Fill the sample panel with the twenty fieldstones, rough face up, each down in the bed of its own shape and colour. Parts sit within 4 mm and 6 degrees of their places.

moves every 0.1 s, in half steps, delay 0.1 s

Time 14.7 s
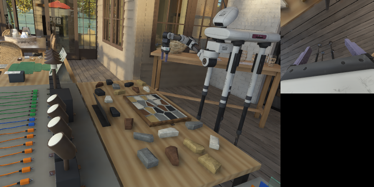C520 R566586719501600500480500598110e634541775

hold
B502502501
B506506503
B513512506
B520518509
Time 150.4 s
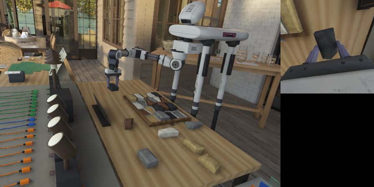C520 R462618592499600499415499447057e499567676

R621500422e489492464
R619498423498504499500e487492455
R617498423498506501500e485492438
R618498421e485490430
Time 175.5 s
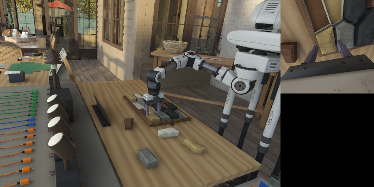C520 R530630514508600503591491542065e587555577

R501482496500500500518
R498470477
R493462449499498502500
R488466410e466484441
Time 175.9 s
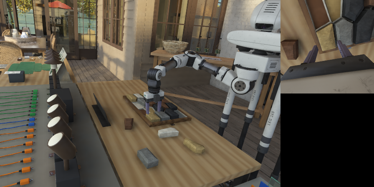C520 R530626511508600503591491542065e587553576

R483476382497498503500e454492422
R481488365497498503500e450498406
R482496363497496503500
R482498363499496504500
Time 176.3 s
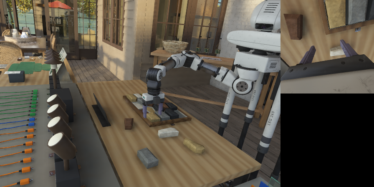C520 R526622487506600502590494543083e578551561

R482500363499498504500
R480500361497498505500e470512383
R480502363497496505500e478512377
R480504363498496506500e486520370
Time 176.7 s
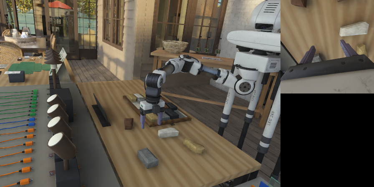C520 R522622456503600501589496546083e569555531

R482510363e496528365
R484514372498498506500e505528369
R484516388497498505500e514528384
R487512424497498503500e515522417
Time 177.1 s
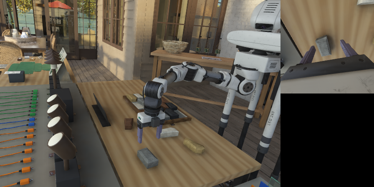C520 R519624429501600501588499547083e569561504

R492508459
R495504486
R497500497
R498500499
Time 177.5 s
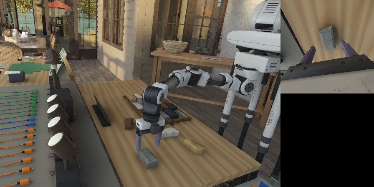C520 R518626424500600500588500547083e571563497

hold
R500504500500498500484
R501520502
R503538503500498500500
R503546503
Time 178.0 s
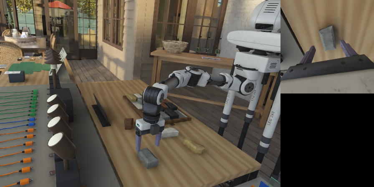C520 R518628424500600500588500548083e570565498

R502544501501498498500
R502534501
R502522501
R499510502
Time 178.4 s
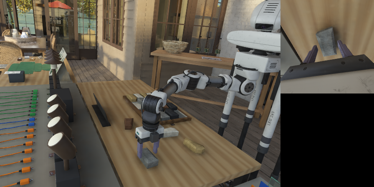C520 R518636424501600500587499549067e570569498

hold
hold
R500500500500500500474
hold
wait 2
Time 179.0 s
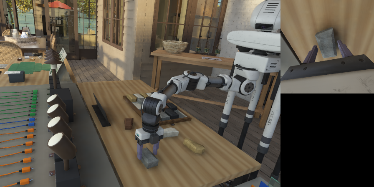C520 R518637424501600500587499549067e570569498

hold
hold
hold
hold
R500482500
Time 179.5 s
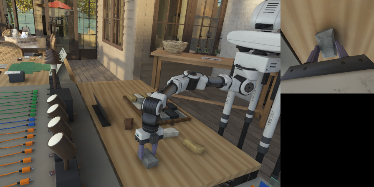C520 R518637424501600500587499549052e570569498

R500462500e502474499
R499430502
R502408507
R514416526499500502500
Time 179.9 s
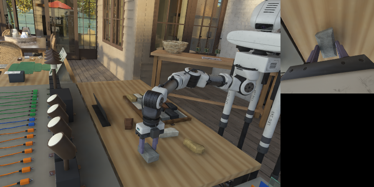C520 R518625425501600500587499549052e570563498

R528444553499502502500
R543474590499502502500e489454623
R555490614499504502500e497458648
R562498628499504502500e509462655
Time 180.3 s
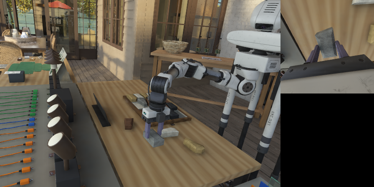C520 R526618441499600500588501548052e569553521

R564500628498504501500e523464649
R564500628e536468641
R565500631500502500500e543482637
R567500631499504502500e549508639
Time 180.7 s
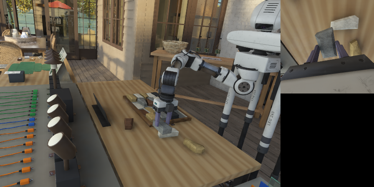C520 R539618467497600499589503546052e575548551

R565500631
R563500630499504502500
R563500630499504502500
R566500629498504501500e602498617
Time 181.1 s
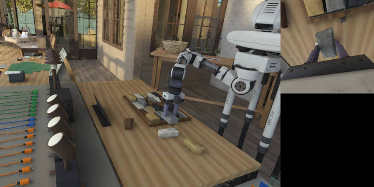C520 R552618493494600498590506544052e590549578

R566500629498504501500e616498611
R565504631e627502601
R564508628499502502500e636512591
R560510621499504502500e637518577
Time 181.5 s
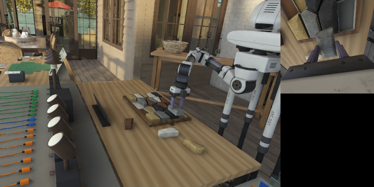C520 R564618516493600497590508542052e608549594

R553512607499504502500e631520561
R539510574e594514537
R520506540e555506520
R506500516500500500500
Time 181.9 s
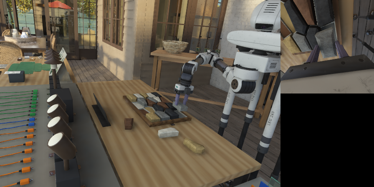C520 R574621535491600496591509540052e635552607

hold
hold
R500498500
R500502500
R502516501
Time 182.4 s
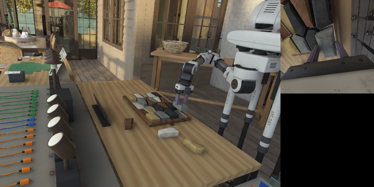C520 R574621536491600496591509540052e636553608

R504530499500498500500
R504538499
R502538499
R502530501
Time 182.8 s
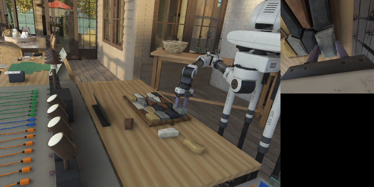C520 R575629536492600496591509541052e635556608

R502522501
R500514500
R500510500500500500510
R499506502500500500504
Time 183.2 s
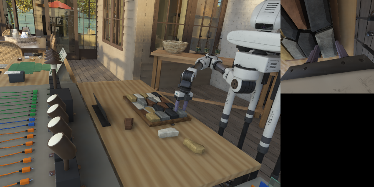C520 R575632536492600496591509541052e634559609

R500500500500500500508
R500488500
R500478500e506486500
R500480500e506484500
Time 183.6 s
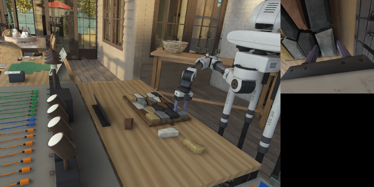C520 R575630536492600496591509541060e635558608

Re504494501
hold
hold
hold
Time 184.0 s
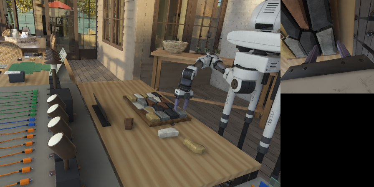C520 R575629536491600496591509541060e635557608

hold
R500494500
R500486494500500500516
R501474473500498500500
R500468444501494498500e451476481
R500472405502490499500e407468459
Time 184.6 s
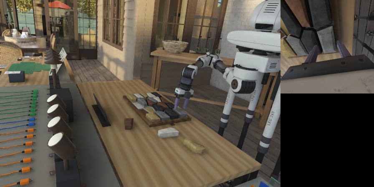C520 R575626534491600496591510541064e634556608

R498480373503488497500e372468436
R499490353503486497500e353476414
R500496349501486496500e355484396
R500500349501486496500e366488380
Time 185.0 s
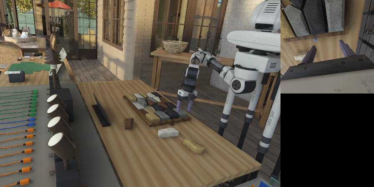C520 R574622506494600498586506550076e602549590

R500502349501486496500e379494369
R500504349501484496500e394502361
R501510352501484496500e411508359
R501514362501486496500e428514362
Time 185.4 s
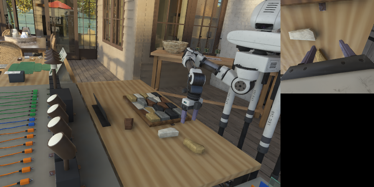C520 R574622480497600499582503558076e584548569

R499516376501488496500e447518379
R499512415501492498500
R500508452
R498502483
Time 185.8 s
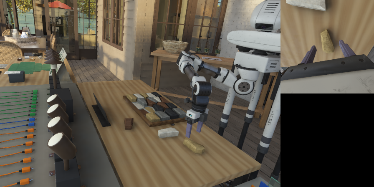C520 R575625454500600501576500564076e572551542

hold
hold
hold
hold
hold
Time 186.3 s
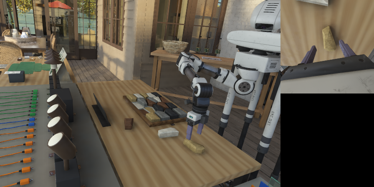C520 R574626453500600500577500564076e571551542

hold
R499502502
hold
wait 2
R501520502500500500484
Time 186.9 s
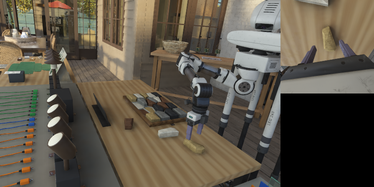C520 R574626453500600500576500564076e571551542

R505540503
R505548503501502498500
R501544502
R500534500e496512499
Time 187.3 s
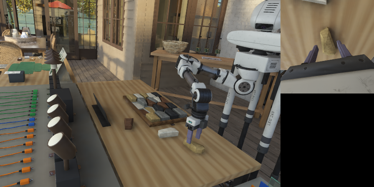C520 R575634454501600500577499564060e570556542

R500522500
R500510500
hold
hold
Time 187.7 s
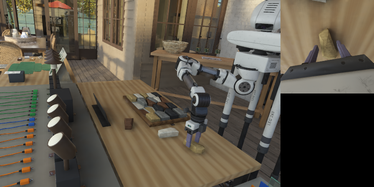C520 R575637454501600500577499564060e570557541

R502500501500500500474
hold
hold
hold
hold
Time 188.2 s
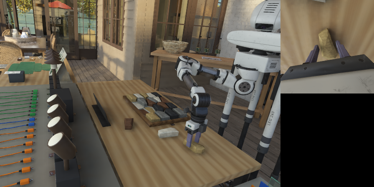C520 R575637454500600500577499564046e570557541

hold
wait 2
R500484500
R500464500
R499432502
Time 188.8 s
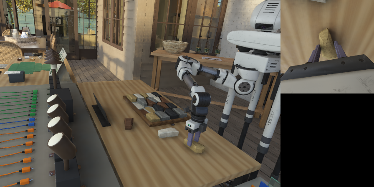C520 R575634454501600500577499564045e570556542

R497412505500496500500e515456514
R491420518500484500500
R483446535501468498500
R471474556501448496500
